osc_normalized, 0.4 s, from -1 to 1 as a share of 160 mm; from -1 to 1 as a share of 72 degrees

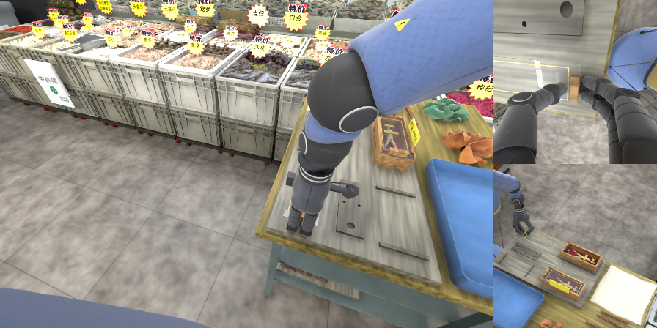R 464 103 45, 15 4 -99, -96 -22 -16, 25, tips 0 -25 177, 15 23 178, -15 23 178. Base. Camera 124 43 521, 61 40 -69, 55 -84 0

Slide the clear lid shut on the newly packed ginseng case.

[0.003, 0.002, 0.003, -0.006, -0.002, -0.001, 0.81, 0.000, 0.038, 0.000, 0.000, -0.036, -0.003, 0.000, -0.035, 0.000, 0.000, 0.000, 0.000]
